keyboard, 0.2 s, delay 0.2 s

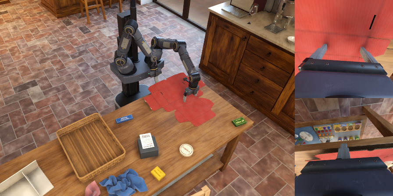R 80 1325 1512, 21 93 -31, 84 0 55, 0. L 348 1347 1351, -3 100 4, 83 0 56, 109. Base. Camera 2112, 0 71 71, 100 0 0

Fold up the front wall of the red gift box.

R> d11 r37 s17
